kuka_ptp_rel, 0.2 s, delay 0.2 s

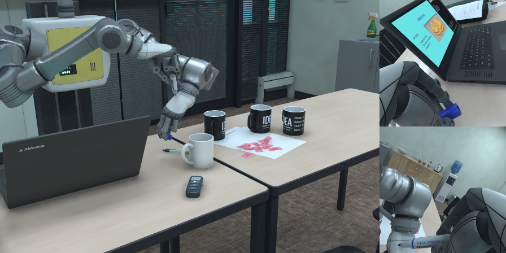R joints 70 30 -38 91 86 -59 -3, 697 86 286, 1 43 -90, 34 85 41, 4, tips 16 36 134, 19 63 135, 7 48 68, -11 47 60. L joints 52 41 -39 100 83 -73 2, 640 87 92, -25 -14 -96, -52 85 1, 12, tips 16 -35 134, 26 -63 136, 7 -64 135, -11 -47 60. Torso joints 602. Camera 1761 -590 551, -78 54 -32, 57 82 -2

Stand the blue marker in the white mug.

R: PTP_REL {A1 4.07, A2 -5.02, A3 -4.08, A4 -9.45, A5 -1.33, A6 -2.95, A7 -2.01}
R: GRIP(0.0)
L: PTP_REL {A1 -1.82, A2 0.19, A3 -2.65, A4 4.75, A5 -6.18, A6 1.06, A7 -0.73}
L: GRIP(0.0)
